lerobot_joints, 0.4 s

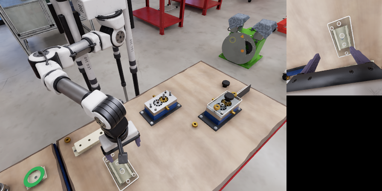R joints 74 96 -90 94 -83 90 24, 722 -242 82, -1 1 -100, -8 -100 -1, 96. Torso joints 635. Base. Camera 988 -297 615, -60 35 -72, 57 82 -7
{"j1.pos": 73.9, "j2.pos": 96.4, "j3.pos": -90.2, "j4.pos": 93.6, "j5.pos": -82.7, "j6.pos": 89.6, "j7.pos": 24.0, "grip.pos": 88, "t1.pos": 634.6, "forward.pos": 0.0, "left.pos": 0.0, "turn_left.pos": 0.0}

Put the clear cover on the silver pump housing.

{"j1.pos": 72.0, "j2.pos": 93.9, "j3.pos": -92.8, "j4.pos": 85.5, "j5.pos": -85.3, "j6.pos": 87.9, "j7.pos": 12.5, "grip.pos": 88, "t1.pos": 634.6, "forward.pos": 0.1, "left.pos": 0.0, "turn_left.pos": 0.0}
